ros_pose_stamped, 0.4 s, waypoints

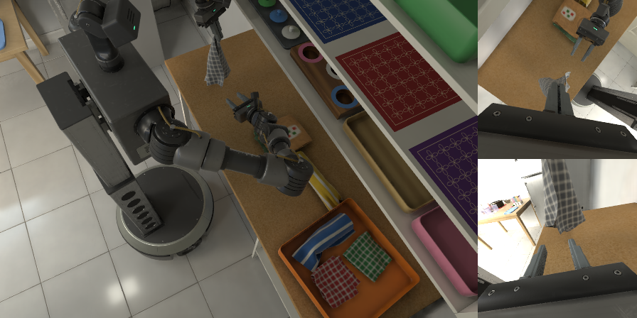R 434 -59 985, -3 95 -31, 100 3 -1, 43. L 465 89 1185, 14 -34 -93, -95 -30 -3, 2. Base. Camera -63 -752 2175, 27 35 -90, 82 -57 2
right_pose: {position: {x: 0.4343, y: -0.0591, z: 0.9849}, orientation: {x: -0.566, y: -0.578, z: -0.408, w: 0.423}}
right_gripper: {position: 0.0429}
left_pose: {position: {x: 0.4655, y: 0.0892, z: 1.1847}, orientation: {x: 0.791, y: -0.583, z: 0.159, w: 0.100}}
left_gripper: {position: 0.0022}
base: {forward: 0.0000, left: 0.0000, turn_left: 0.000}

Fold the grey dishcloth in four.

right_pose: {position: {x: 0.4243, y: -0.0341, z: 0.9855}, orientation: {x: -0.499, y: -0.585, z: -0.412, w: 0.489}}
left_gripper: {position: 0.0052}
